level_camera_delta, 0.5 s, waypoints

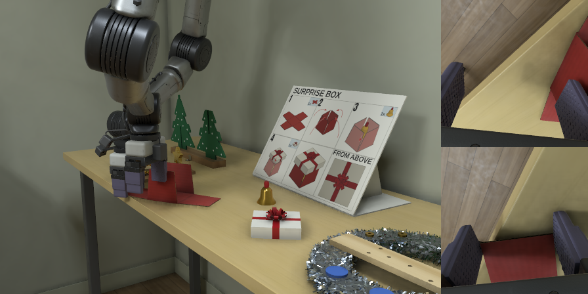R -250 357 1208, 0 100 1, 37 -1 93, 73. L -175 296 1055, 0 100 0, 40 0 92, 94. Base. Camera 368, 0 20 98, 100 1 0

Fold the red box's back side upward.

R501502501500501501497 L610520480500500500496 B500500500
